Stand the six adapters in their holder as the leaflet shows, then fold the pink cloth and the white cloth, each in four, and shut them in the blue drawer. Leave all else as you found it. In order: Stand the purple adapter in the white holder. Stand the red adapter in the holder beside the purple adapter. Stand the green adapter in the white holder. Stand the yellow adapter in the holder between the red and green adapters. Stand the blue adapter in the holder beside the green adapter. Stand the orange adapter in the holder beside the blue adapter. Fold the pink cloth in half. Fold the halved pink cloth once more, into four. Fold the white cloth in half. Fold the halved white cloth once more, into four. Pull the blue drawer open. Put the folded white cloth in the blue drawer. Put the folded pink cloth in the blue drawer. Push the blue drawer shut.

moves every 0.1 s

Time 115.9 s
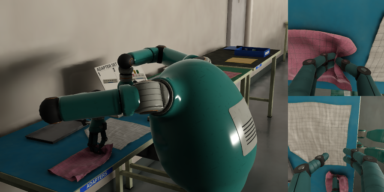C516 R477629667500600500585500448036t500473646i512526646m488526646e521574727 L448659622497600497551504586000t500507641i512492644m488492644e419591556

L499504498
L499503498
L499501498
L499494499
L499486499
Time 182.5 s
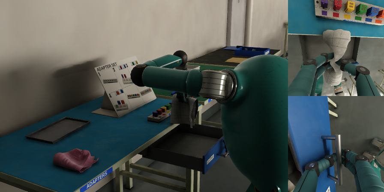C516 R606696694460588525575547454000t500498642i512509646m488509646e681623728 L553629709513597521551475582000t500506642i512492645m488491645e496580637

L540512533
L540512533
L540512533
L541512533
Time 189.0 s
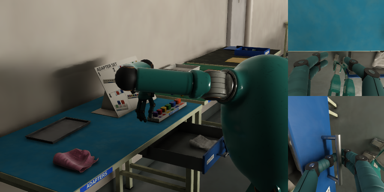C516 R606696694460588525575547454000t500498642i512509646m488509646e682623727 L499634657501600500557499582040t500529646i512473646m488472647e483571586

L452498462
L452498462500501501500
L453498462500501500500
L453498462
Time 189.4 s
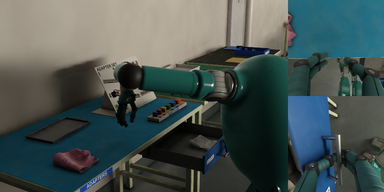C516 R606696694460588525575548454000t500498642i512509646m488509646e682623727 L478634641501600500558500582040t500529646i512473646m488472647e487566569

L453498462500501501500
L452499462500501501500
L452500462
L452500462500501500500
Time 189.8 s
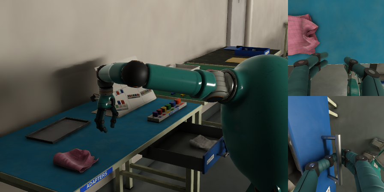C516 R606696694460588525575547454000t500498642i512509646m488509646e682623727 L457633625501600500558499581040t500529646i512473646m488472647e491562560

L453500461499501501500
L453500461499501501500
L453500462
L453500462500501501500
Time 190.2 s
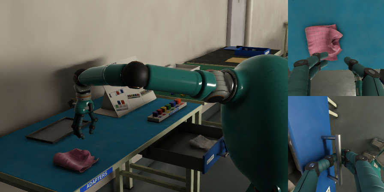C516 R606696694460588525575547454000t500498642i512509646m488509646e682623727 L436634609501600500559500581040t500529646i512473646m488472647e492563559

L454499463500502501500
L456499464e490512517
L461499469e489512522
L471498477e490513520
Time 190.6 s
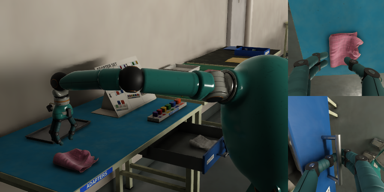C516 R606696694460588525575547454000t500498642i512509646m488509646e682623728 L418633595501600501561499580040t500529646i512473646m488472647e488568566

Re499495503 L481499484e493511516
L491499492
L497499497
hold
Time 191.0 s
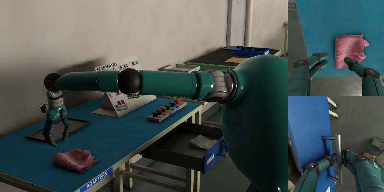C516 R606696694460588525575547454000t500498642i512509646m488509646e681623728 L414633592500600500561500579040t500529646i512473646m488472647e486571571

hold
hold
L504506499500498500500
L507514498501496499500
L511525496502493499500
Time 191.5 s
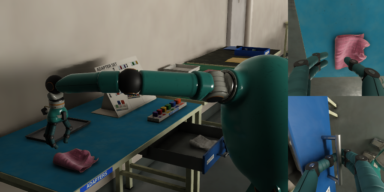C516 R606696694460588525575547454000t500498642i512509646m488509646e681623728 L415636591500600501558499581040t500529646i512473646m488472647e486571569

L514533496503490499500
L514536496503489499500
L512533496502491499500
L508526497501495499500
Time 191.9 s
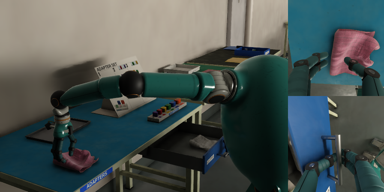C516 R606696694460588525575547454000t500498642i512509646m488509646e681623728 L421651590502600504546495589040t500529646i512473646m488472647e488572564

L503519499
L501513500
L500509500
L500507499
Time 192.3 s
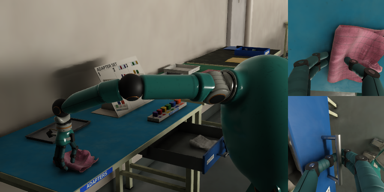C516 R606696694460588525575547454000t500498642i512509646m488509646e681623728 L422657590502600505545495589040t500529646i512473646m488472647e487575564

L500506499
hold
L501503500
Li500499501
hold
Lt500497500i500502501m500502501
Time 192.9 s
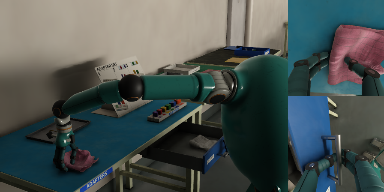C516 R606696694460588525575548454000t500498642i512509646m488509646e681623728 L422658590502600504544495589039t500529646i512473646m488473646e487575565

L501503501t500495499i500503500m500503500
L502504503t500488497i500508498m500508498
L503504505t500482494i500514496m500514496
L503504505t500477491i500519494m500519494
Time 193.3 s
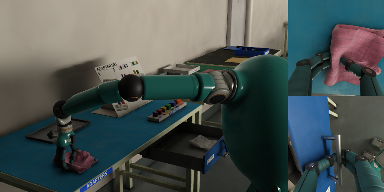C516 R606696694460588525575547454000t500498642i512509646m488509646e681623728 L422659591502600504544495589015t500515642i512483644m488483644e487575565

L502502503t500482493i500516496m500516496
L502501502t500488496i500512497m500512497
L502500503t500492498i500509498m500510498
L502500503t500491497
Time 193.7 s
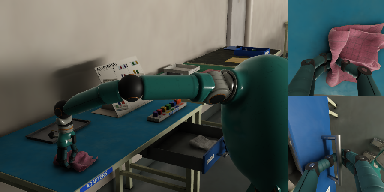C516 R606696694460588525575547454000t500498642i512509646m488509646e681623728 L423659592502600504545495589000t500506640i512490643m488490643e487575565

L502501503t500490496i500511497m500511497
L502501503t500489495i500512496m500512496
L502502504t500488495
L502502504t500487494i500512495m500513495
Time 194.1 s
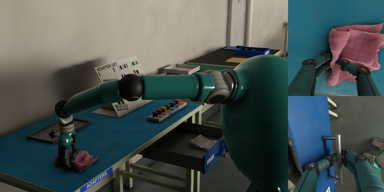C516 R606696694460588525575548454000t500498642i512509646m488509646e681623728 L423659593502600504544495589000t500506641i512491644m488490644e487575565

L503503504i500513495
L503503504m500514494
Lt500487493i500514494
hold
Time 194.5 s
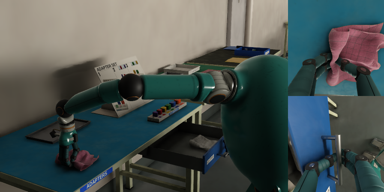C516 R606696694460588525575548454000t500498642i512509646m488509646e681623728 L424659594502600504545495589000t500506641i512491644m488490644e487574565

L501502501
L501500501
L500493501
L500485500t500486493
L501477501
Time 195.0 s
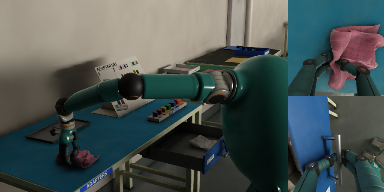C516 R606696694460588525575547454000t500498642i512509646m488509646e681623728 L424656594502600504545495589000t500505641i512492644m488492644e488573564

L502473502501500500500m500513495
L503469505502500499500i500513494
L504467506502500499500
L503473506502500499500t500486493
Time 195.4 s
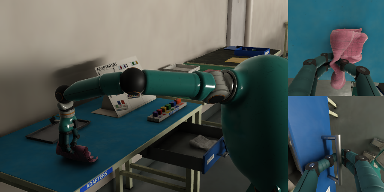C516 R606696694460588525575547454000t500498642i512509646m488509646e681623728 L425643596503600506545493589000t500505641i512492644m488493644e489568562

L502481504i500514494m500513494
L501490502
Lm500514494
hold
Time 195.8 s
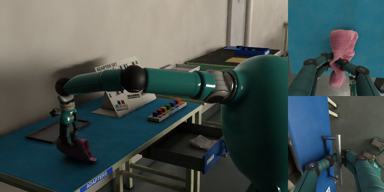C516 R606696694460588525575547454000t500498642i512509646m488509646e681623728 L426638598504600507545492589000t500505641i512492645m488493645e490566561

Lt500485492
L501499500501500499500i500515493
L504492503502501499500
L508483506504502498500
L512473510506503497500
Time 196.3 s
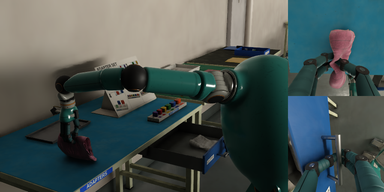C516 R606696694460588525575547454000t500498642i512509646m488509646e681623728 L427635599505599510546488588000t500505642i512492645m488492645e491565560

L516467514507504496500
L521466517507505496500
L525471521507504496500
L533480529505503497500
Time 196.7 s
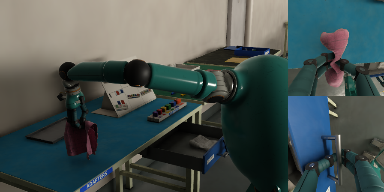C516 R606696694460588525575547454000t500498642i512509646m488509646e681623728 L436621607512597520550477583000t500505642i512492645m488492645e493560557

L540489536503502498500
L544496539
L544499539
L545500540
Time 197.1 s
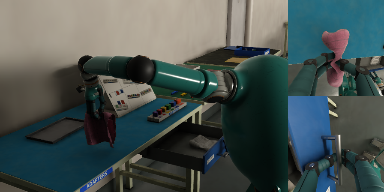C516 R606696694460588525575547454000t500498642i512509646m488509646e681623728 L454618623513597522551475582000t500505642i512492645m488492645e496557554

L546500540
L546500541
L546500541
L545500541
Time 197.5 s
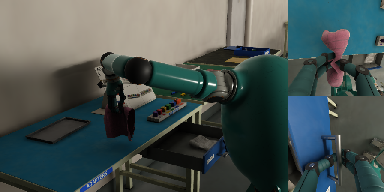C516 R606696694460588525575547454000t500498642i512509646m488509646e681623728 L474618640513597521551475582000t500505642i512492645m488492645e493559558

L545500540e488508521
L546500540501500499500e487508528
L546499540
L546501539
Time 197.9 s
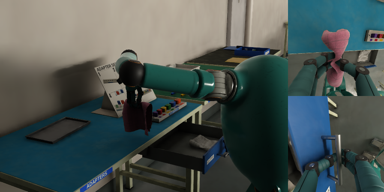C516 R606696694460588525575547454000t500498642i512509646m488509646e681623728 L494619658513597522551475582000t500505642i512492645m488492645e487563570

L546501540
L546503539
L547504537
L547507533
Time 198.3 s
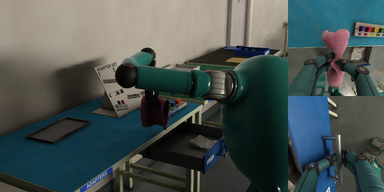C516 R606696694460588525575547454000t500498642i512509646m488509646e681623728 L514620675513597522551475582000t500505642i512492645m488492645e483570591

L546510530e501509546
L545514526
L544516524
L545518522501500499500
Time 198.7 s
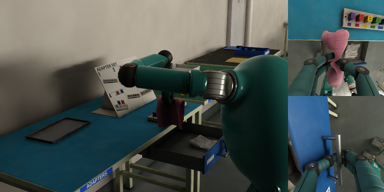C516 R606696694460588525575547454000t500498642i512509646m488509646e681623728 L533626687513597522551475582000t500505642i512492645m488492645e485575611

L545520521
L546520520
L545520520
L545521521e523511542
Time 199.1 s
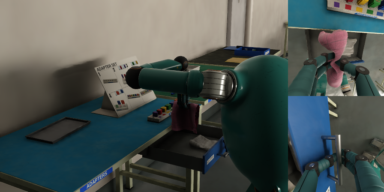C516 R606696694460588525575547454000t500498642i512509646m488509646e681623728 L553635696514597522551474582000t500505642i512492645m488492645e492581630

L542522521500500500500
L535525519
L527528517
L519531517
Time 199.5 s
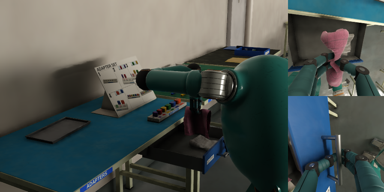C516 R606696694460588525575547454000t500498642i512509646m488509646e681623728 L568646705514597522551474582000t500505642i512492645m488492645e502588645

L513533515
L508534510
L503533503
L496530493
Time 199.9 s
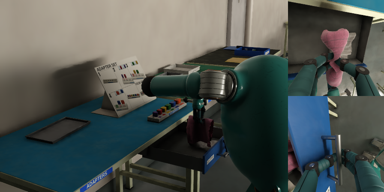C516 R606696694460588525575547454000t500498642i512509646m488509646e681623728 L572660709514597522551474582000t500505642i512492645m488492645e507597648

L490526484
L488524480
L488524479
L488523479
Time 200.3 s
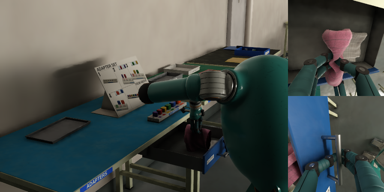C516 R606696694460588525575547454000t500498642i512509646m488509646e681623728 L567671702514596522551474582000t500505642i512492645m488492645e503603641

L487523479
L488523479498500501500
L488523478497500502500e494505488
L487521479496500503500
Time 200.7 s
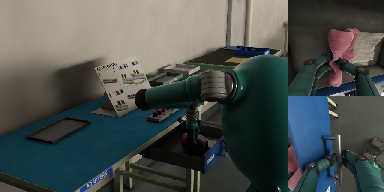C516 R606696694460588525575547454000t500498642i512509646m488509646e681623728 L562681693513597520551476582000t500505642i512492645m488492645e499607634

L487521478495500503500
L487522478495500503500
L488520479495500503500
L489517482494500504500
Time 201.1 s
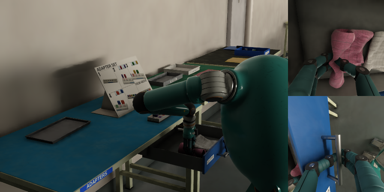C516 R606696694460588525575547454000t500498642i512509646m488509646e681623728 L556691683508599513552485584000t500505642i512492645m488492645e497609630

L492512487494500504500
L496506492495500503500t500493496i500508496m500508496
L499502497t500507502i500496500m500495500
Lt500517504i500487502m500487502
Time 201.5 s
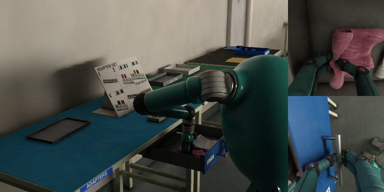C516 R606696694460588525575547454000t500498642i512509646m488509646e681623728 L553694680504600506553492585000t500506642i512492645m488492645e498610630

Lt500519504i500485502m500485502
hold
Lt500505500i500495500m500495500
Lt500501500i500499500
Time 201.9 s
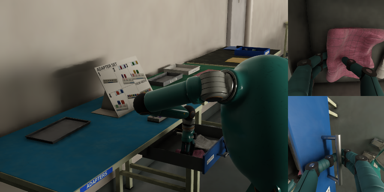C516 R606696694460588525575547454000t500498642i512509646m488509646e681623728 L554694680504600506553492585028t500523645i512478647m488478646e498610630

hold
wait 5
L500491500499500501500
L501482500497500502500t500504500i500495500m500496500
L501475501496500503500t500511500i500489500m500489500
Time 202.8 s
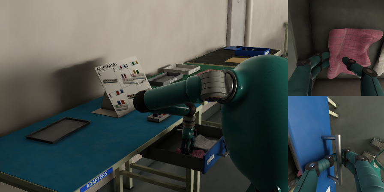C516 R606696694460588525575547454000t500498642i512509646m488509646e681623728 L554689680502600504553496585033t500525645i512476647m488476646e498608632

L500471502496500502500
L499463506497500501500
L498457509498500501500e498472509
L498452512e498469509
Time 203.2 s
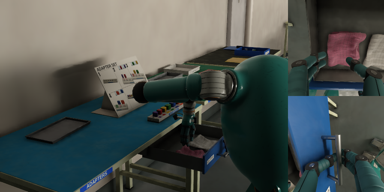C516 R606696694460588525575547454000t500498642i512509646m488509646e681622728 L553672683500600500553500585050t500534645i512467647m488467646e497599635

L498451513e498470507
L498454512
L498458511
L499467508
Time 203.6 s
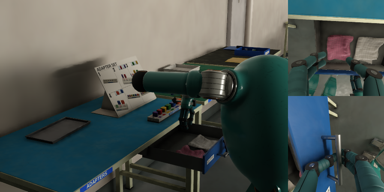C516 R606696694460588525575547454000t500498642i512509646m488509646e681623728 L552653688500600500553500585050t500534645i512467647m488467646e497587638

L499478505
L500489503
L500497501
hold
hold
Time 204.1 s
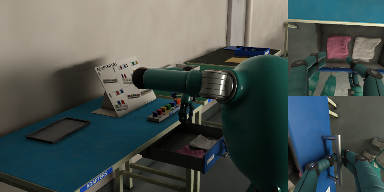C516 R606696694460588525575547454000t500498642i512509646m488509646e681623728 L552649689500600500553500585050t500534645i512467647m488467646e497584639

R495496503500500502500t500508495i500491496m500491496 L494497493
R487498507502500504500t500500499i500499500m500499500 L487493486
R480499511503500505500t500497501i500502500m500501500 L479489477
R476500514504500506500t500496502i500501500 L472486470
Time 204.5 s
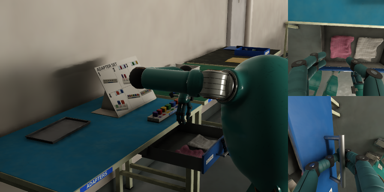C516 R602696696456586527573552455000t500500641i512510646m488511647e680623728 L547647683500600500553500585050t500534645i512467647m488467646e493582632

R473501516504500506500t500495502i500501500m500501500 L468484466
R471501517503500506500t500494502i500502500m500503500 L466482464
R467501519503500505500t500480503i500511500m500512500 L466482463e485480447
R464500521503500504500t500475503i500513500m500512500 L466482464e490480447
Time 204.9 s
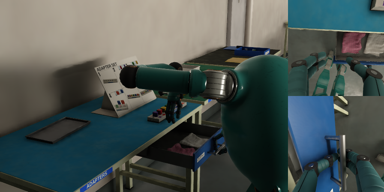C516 R591697703449580532568560458002t500495642i512513646m488514646e676625728 L533639668500600500553500585050t500534645i512467647m488467646e485575611

R462498523503500505500t500471502 L467483466e494480447
R463499523503500505500t500476501m500505500 L470485469
R463498523503500505500t500477502 L477488477
R463498523503500505500t500480503 L485493484
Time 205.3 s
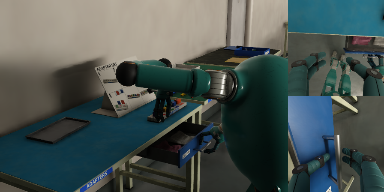C516 R576697712443574535563567460032t500474643i512524646m488524646e667626729 L520633655500600500553500585050t500534645i512467647m488467646e484568590

R466499521503500504500t500484503 L493497492
R470498518502500503500t500487503
R474498516t500489503 L499499501
R476498514t500491503
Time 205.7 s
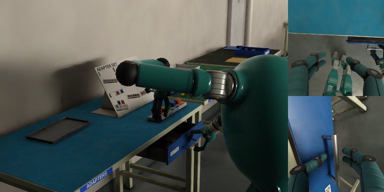C516 R564697719440571537560570462038t500469644i512524646m488524646e660626729 L519632653500600500553500585050t500534645i512467647m488467646e484567587

R478499513t500493503
R478499513t500494502
R479499512t500496502
R481499511t500497502
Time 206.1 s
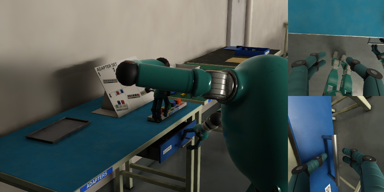C516 R556697725440571537560570462038t500469646i512524646m488524646e653625729 L518632653500600500553500585050t500534645i512467647m488467646e484567587

R484500509t500498501
R488501507500499500500t500498501
R490500506t500498501
R491500506t500498501 L500500500
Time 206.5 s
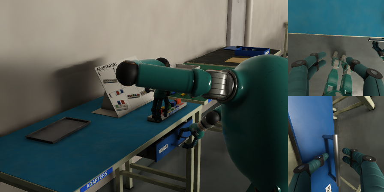C516 R551696728440571537560571463034t500472646i512524646m488524646e650624729 L518632653500600500553500585050t500534645i512467647m488467646e484567587

R491501506
R492501505t500497501
R494501503
hold
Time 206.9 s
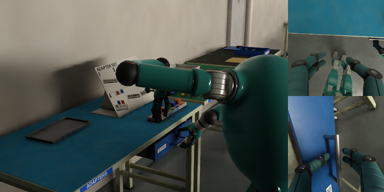C516 R549696729440571537560571463031t500476646i512524646m488524646e648624729 L519632653500600500553500585050t500534645i512467647m488467646e484567587

hold
Rt500494501
hold
Rt500493501
L499500501
hold
Rt500492502
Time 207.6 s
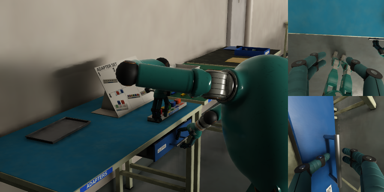C516 R548696729440571537560571463030t500476645i512524646m488524646e648624729 L518632653500600500553500585050t500534645i512467647m488467646e484567587

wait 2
R495500503 L499501500
R493500504t500492502
Rt500491502
Rt500489503
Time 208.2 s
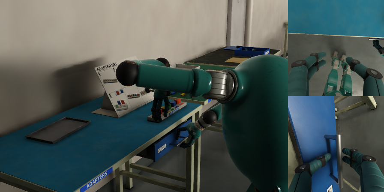C516 R548696729440570537560571463028t500479644i512524646m488524646e647624729 L518632653500600500553500585050t500534645i512467647m488467646e484567587

Rt500488503
Rt500487503
Rt500484503i500502500m500502500
R498498501t500483503
R501494499t500483503
R504490498t500483503
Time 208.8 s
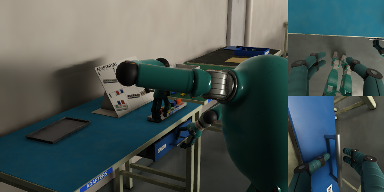C516 R548696729440571537560571463034t500475645i512526646m488526646e648623729 L518632653500600500553500585050t500534645i512467647m488467646e484567587

R507489496
R509488495
R511487494t500493501 L500500500
R516483491t500502500
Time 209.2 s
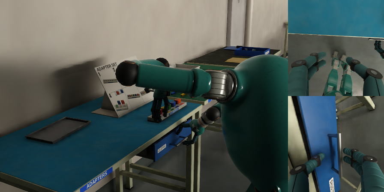C516 R552690727440571537560571463048t500461647i512526646m488526646e651621731 L518632653500600500553500585050t500534645i512467647m488467646e484567587

R520477488t500510499
R521473487t500511498
R521472487
R518477489
